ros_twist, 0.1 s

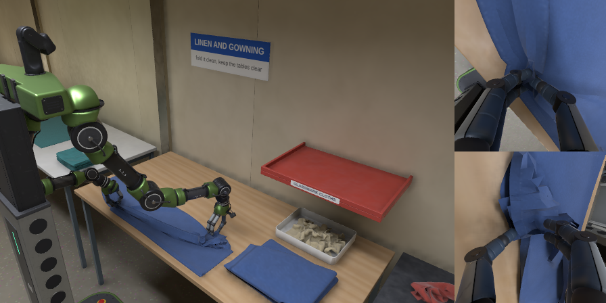R 547 -391 43, -47 0 -88, -88 -4 47, 42, tips 0 -30 146, 12 29 147, -12 29 146. L 357 180 35, 21 0 -98, 83 -52 18, 0, tips 0 6 146, 12 -5 148, -12 -5 147. Base. Camera -414 -1325 1107, 67 60 -43, 67 -74 1

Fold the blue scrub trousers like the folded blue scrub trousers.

right_twist: {linear: {x: 0.000, y: 0.000, z: 0.000}, angular: {x: 0.00, y: 0.00, z: 0.00}}
right_gripper: {position: 0.042}
right_thumb: {thumb_x: 0.000, thumb_y: 0.000, thumb_z: 0.000}
right_index: {index_x: 0.000, index_y: 0.000, index_z: 0.000}
right_middle: {middle_x: 0.000, middle_y: 0.000, middle_z: 0.000}
left_twist: {linear: {x: 0.000, y: 0.000, z: 0.000}, angular: {x: 0.00, y: 0.00, z: 0.00}}
left_gripper: {position: 0.000}
left_thumb: {thumb_x: 0.000, thumb_y: 0.000, thumb_z: 0.000}
left_index: {index_x: 0.000, index_y: 0.000, index_z: 0.000}
left_middle: {middle_x: 0.000, middle_y: 0.000, middle_z: 0.000}
cmd_vel: {linear: {x: 0.000, y: 0.000}, angular: {z: 0.00}}
